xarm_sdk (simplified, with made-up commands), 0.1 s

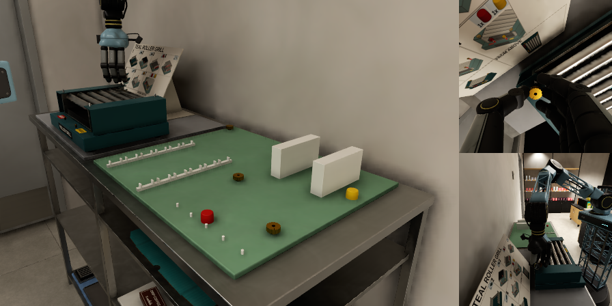R 752 218 175, -6 -1 -100, -85 -53 5, 19, tips 0 -22 176, 30 11 176, 0 20 179, -30 12 176. Base. Camera -227 -853 384, 81 47 -36, 50 -86 0
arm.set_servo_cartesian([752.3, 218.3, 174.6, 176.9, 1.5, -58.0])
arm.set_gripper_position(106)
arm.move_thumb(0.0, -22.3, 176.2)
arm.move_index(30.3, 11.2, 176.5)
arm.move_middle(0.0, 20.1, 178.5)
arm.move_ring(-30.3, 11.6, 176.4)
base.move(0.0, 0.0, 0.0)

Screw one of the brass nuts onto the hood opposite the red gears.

arm.set_servo_cartesian([756.1, 210.6, 174.0, 176.9, 1.5, -58.0])
arm.set_gripper_position(23)
arm.move_thumb(0.0, -15.1, 174.1)
arm.move_index(30.3, 11.1, 176.5)
arm.move_middle(0.0, 8.7, 174.6)
arm.move_ring(-30.3, 12.3, 176.4)
